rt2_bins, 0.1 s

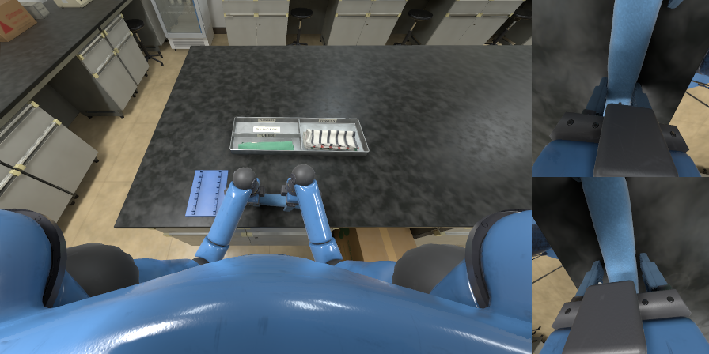R 395 -94 796, 1 12 -99, 100 -6 0, 68. L 404 39 801, 11 -13 -99, -99 6 -12, 44. Base. Head 0 60. Camera 97 0 1519, 50 0 -87, 0 -100 0

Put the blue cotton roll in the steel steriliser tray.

0 128 128 128 128 128 128 71 128 128 129 127 118 128 151 128 128 128 128 128
